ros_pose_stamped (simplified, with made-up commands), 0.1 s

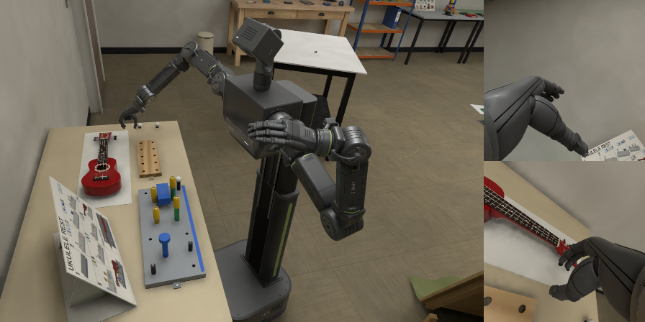R 375 -616 937, 0 1 -100, 86 -50 -1, 38, tips 12 14 105, 20 65 105, 5 65 106, -9 34 56, -18 33 50. L 312 381 1431, 56 -63 -53, -66 4 -75, 81, tips 13 10 103, 18 -89 104, 3 -90 105, -11 -90 102, -24 -88 86. Base. Camera 732 907 1844, -46 -67 -58, -85 51 9
right_pose: {position: {x: 0.3755, y: -0.6162, z: 0.9371}, orientation: {x: -0.867, y: -0.499, z: -0.001, w: 0.004}}
right_gripper: {position: 0.0384}
right_thumb: {thumb_x: 0.0120, thumb_y: 0.0141, thumb_z: 0.1046}
right_index: {index_x: 0.0202, index_y: 0.0651, index_z: 0.1055}
right_middle: {middle_x: 0.0048, middle_y: 0.0652, middle_z: 0.1057}
right_ring: {ring_x: -0.0086, ring_y: 0.0339, ring_z: 0.0559}
right_little: {little_x: -0.0179, little_y: 0.0331, little_z: 0.0499}
left_pose: {position: {x: 0.3117, y: 0.3809, z: 1.4313}, orientation: {x: -0.500, y: 0.719, z: -0.480, w: 0.056}}
left_gripper: {position: 0.0806}
left_thumb: {thumb_x: 0.0126, thumb_y: 0.0104, thumb_z: 0.1033}
left_index: {index_x: 0.0177, index_y: -0.0890, index_z: 0.1043}
left_middle: {middle_x: 0.0034, middle_y: -0.0895, middle_z: 0.1052}
left_ring: {ring_x: -0.0105, ring_y: -0.0901, ring_z: 0.1021}
left_little: {little_x: -0.0237, little_y: -0.0879, little_z: 0.0857}
base: {forward: 0.0000, left: 0.0000, turn_left: 0.000}

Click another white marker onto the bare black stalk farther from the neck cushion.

right_pose: {position: {x: 0.3582, y: -0.6570, z: 0.9305}, orientation: {x: -0.912, y: -0.410, z: 0.002, w: 0.001}}
right_gripper: {position: 0.0391}
right_thumb: {thumb_x: 0.0121, thumb_y: 0.0139, thumb_z: 0.1046}
right_index: {index_x: 0.0202, index_y: 0.0652, index_z: 0.1054}
right_ring: {ring_x: -0.0087, ring_y: 0.0340, ring_z: 0.0560}
right_little: {little_x: -0.0172, little_y: 0.0332, little_z: 0.0498}
left_pose: {position: {x: 0.3118, y: 0.3811, z: 1.4312}, orientation: {x: -0.500, y: 0.718, z: -0.481, w: 0.055}}
base: {forward: 0.0001, left: -0.0001, turn_left: 0.000}
